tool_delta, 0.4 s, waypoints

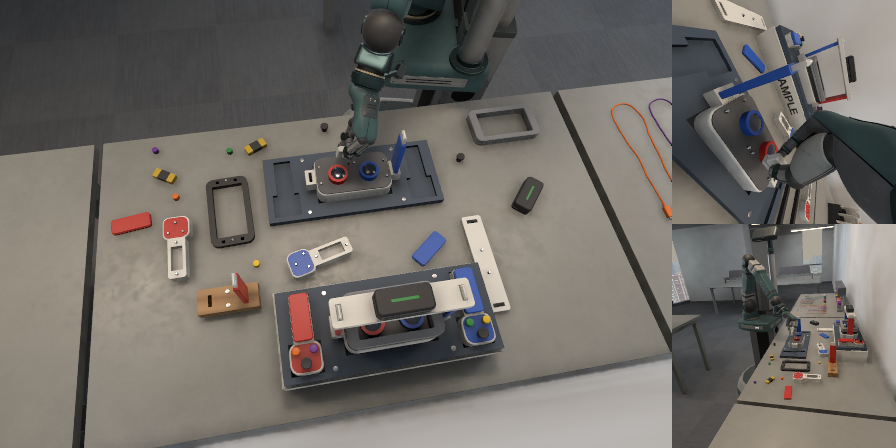R 38 724 475, -45 89 -10, 16 -3 -99, 3, tips 15 34 124, 16 58 126, 7 45 63. Base. Camera 826, 3 92 39, 100 -3 0

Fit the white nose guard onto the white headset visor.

R523506501499502497498t502510497i501490497m500500500 B500500500
